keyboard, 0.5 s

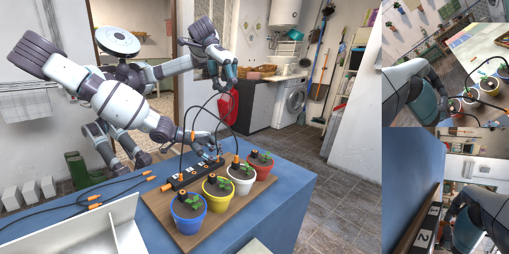R 114 396 622, 69 45 -56, 67 -10 74, 0, tips 23 44 132, 28 69 134, 9 56 79. L 114 140 639, 11 98 -14, -58 18 79, 0, tips 24 -48 134, 28 -64 136, 9 -56 79. Base. Camera 455, 0 39 92, 100 0 0

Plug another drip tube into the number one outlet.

R> d2 r9 w1 thumb -2 -1 0
